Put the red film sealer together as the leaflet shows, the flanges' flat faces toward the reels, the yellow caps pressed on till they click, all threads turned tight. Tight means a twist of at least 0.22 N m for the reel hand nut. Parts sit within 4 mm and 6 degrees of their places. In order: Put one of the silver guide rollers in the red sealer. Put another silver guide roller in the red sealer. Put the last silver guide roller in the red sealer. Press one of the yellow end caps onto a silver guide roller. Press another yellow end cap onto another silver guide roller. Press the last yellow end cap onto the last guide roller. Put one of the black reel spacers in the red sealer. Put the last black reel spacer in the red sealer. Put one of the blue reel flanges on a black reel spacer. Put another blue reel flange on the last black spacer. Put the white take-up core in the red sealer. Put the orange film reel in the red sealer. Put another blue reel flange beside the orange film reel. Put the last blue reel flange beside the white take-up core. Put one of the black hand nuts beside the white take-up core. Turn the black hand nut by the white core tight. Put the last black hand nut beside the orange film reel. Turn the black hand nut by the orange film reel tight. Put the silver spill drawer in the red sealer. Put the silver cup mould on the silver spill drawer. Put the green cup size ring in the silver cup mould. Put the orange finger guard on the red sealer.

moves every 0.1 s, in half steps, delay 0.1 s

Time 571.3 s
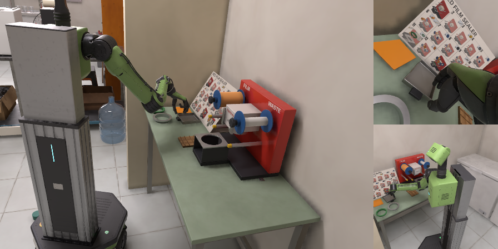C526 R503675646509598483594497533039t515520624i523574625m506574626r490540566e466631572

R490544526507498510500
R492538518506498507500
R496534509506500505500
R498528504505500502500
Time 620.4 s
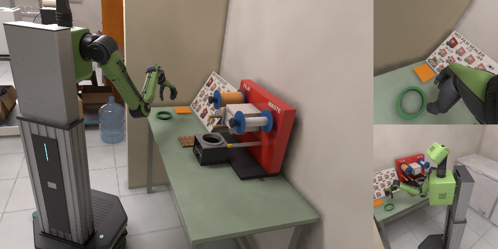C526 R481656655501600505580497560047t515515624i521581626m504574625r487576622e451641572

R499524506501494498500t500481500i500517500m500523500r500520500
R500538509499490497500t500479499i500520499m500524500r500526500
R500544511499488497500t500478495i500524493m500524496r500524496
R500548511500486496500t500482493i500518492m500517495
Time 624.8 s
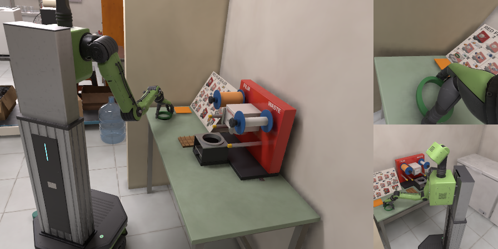C526 R476688663500600506565495576096t515486622i521606624m504606625r487603622e440646570

R503478499
R502460501499502497500
R500440500
R496418494498504499500
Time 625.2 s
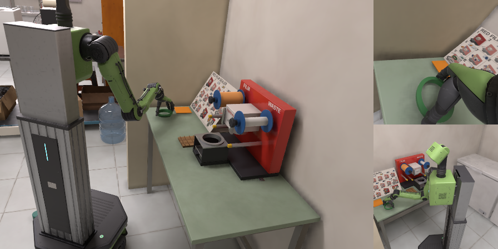C526 R477679662502600506565495576096t515486622i521606624m504606625r488603622e442645570

R498402486496508498500
R508396473496518500500
R519402463497528503500
R531430466500532504500
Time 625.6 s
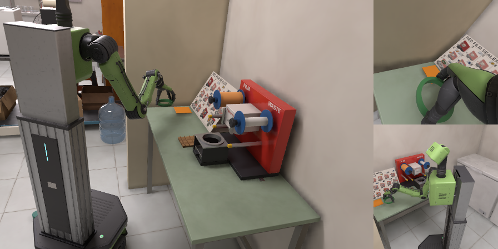C526 R478658657502600504574496567096t515486622i521606624m504606625r488603622e448642572

R538460475503532503500
R525482487503520503500
hold
R501500498500502500500t500514504i499493502r500498500
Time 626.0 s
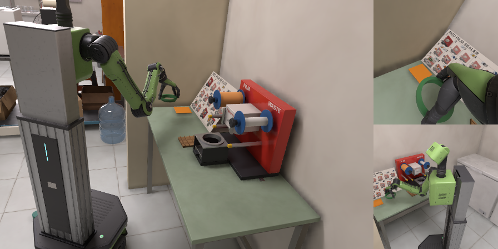C526 R483653654500600505584497554096t515486622i521606624m504606625r488603622e453640572

hold
R500500500
hold
hold
Rr501497501
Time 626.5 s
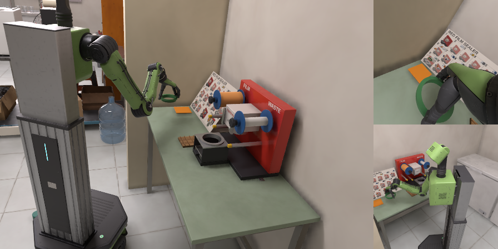C526 R483653654500600505584497554096t515485622i521606624m504606625r487603622e453640572

R499500502
hold
hold
hold
B500500497
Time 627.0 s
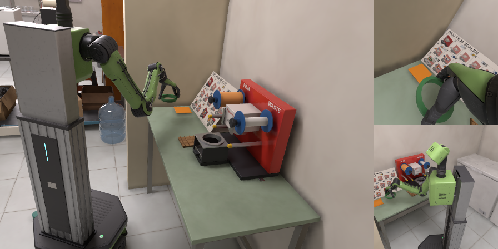C526 R483653654500600505584497554096t515485622i521606624m504606625r488603622e453640573

B500500488
B500500474
B500500460
R501498498 B500500449
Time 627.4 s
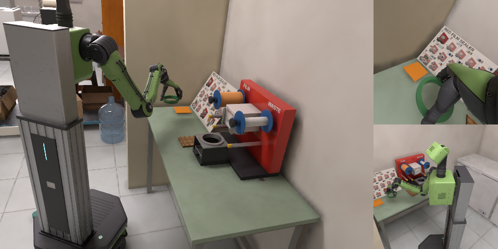C526 R490653646501600505588497548096t515485622i521606624m504606625r488603622e454640566

B500500440
R499500497 B500500432
R499500497 B500500427
B500500425
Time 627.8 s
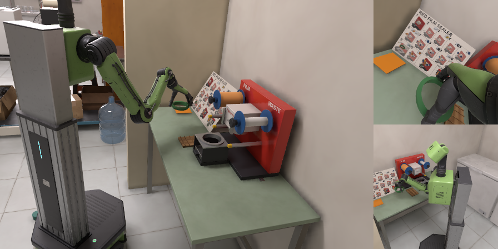C526 R506653619502600505595497530096t515485622i521606624m504606625r488603622e455640548

B500500426
B500500430
B500500435
B500500443
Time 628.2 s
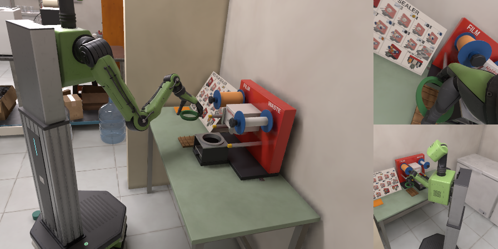C526 R517653588503600505600497509096t515485622i521606624m504606625r488603622e453640530

B500500452
B500500465
R501500503 B500500478
B500500491
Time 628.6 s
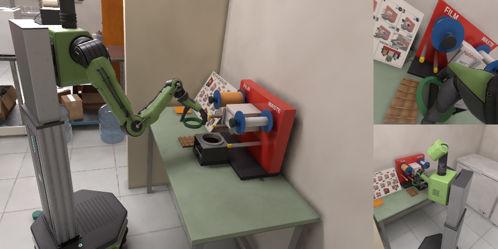C526 R521653570503600504600497497096t515485622i521606624m504606625r488603622e450640520

R499498502
R499498502
Rt500513503i499494502m501495501r500497501
hold
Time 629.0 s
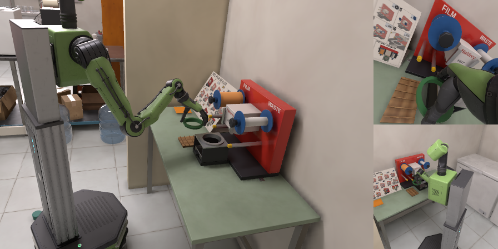C526 R521653570503600504600497497096t516485622i521606624m504607625r487603622e450640520

hold
R520488476498512499500
R545478450494524499500
R571486435496532498500
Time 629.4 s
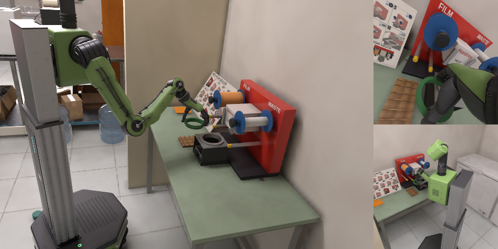C526 R525650565504600502599497489096t516485622i521606624m504606625r487603622e454637519

R585500433499534497500
R579510441501530498500
R563516454501524498500
R541514468501516498500t498513503r501498500
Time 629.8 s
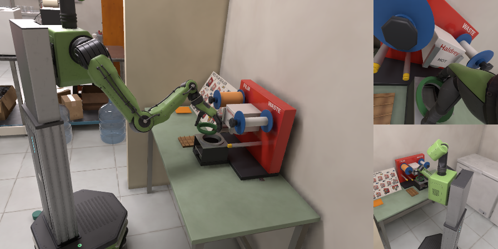C526 R541653553505600501594496467096t516485622i521606624m504606625r487603622e462631516

R522506479502510496500
R509502489
hold
hold
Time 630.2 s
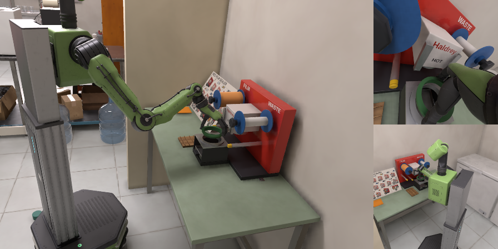C526 R545653550506600502593495463096t515486622i521606624m504606625r488603622e463630515

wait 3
R498500499t500512503r500496501
hold
hold
R500498500
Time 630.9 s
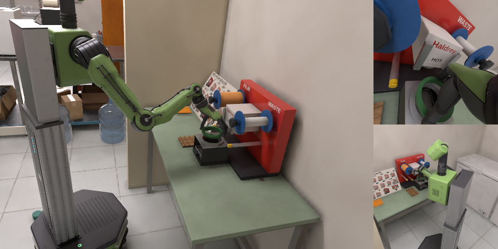C526 R544654550506600502593495463096t515486622i521606624m504606625r487603622e462630515

hold
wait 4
R501502498498494495500
R502506496497488492500
R501506498498486490500
